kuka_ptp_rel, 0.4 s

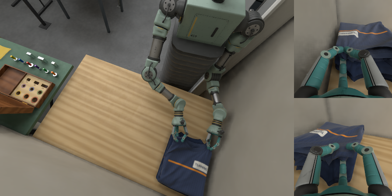R joints 49 9 -90 72 -20 -64 -119, 663 38 924, 96 21 -19, 9 -86 -50, 22, tips 0 -20 147, 16 8 146, -17 9 147. L joints 15 -3 16 82 -142 32 -123, 665 247 909, 97 -12 -20, 0 -87 49, 2, tips 0 10 147, 6 -2 148, -9 -5 147. Torso joints 486. Base. Camera 744 -195 1822, -33 -4 -94, -23 97 4

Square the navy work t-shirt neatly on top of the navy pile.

R: PTP_REL {A1 -0.01, A2 0.70, A3 0.07, A4 0.74, A5 0.03, A6 0.01, A7 -0.10}
R: GRIP(47.6)
R: SET_thumb({thumb_x 0.0, thumb_y -0.1, thumb_z 0.0})
R: SET_index({index_x 1.0, index_y 0.0, index_z 0.0})
R: SET_middle({middle_x -1.0, middle_y 0.6, middle_z 0.0})
L: GRIP(0.0)
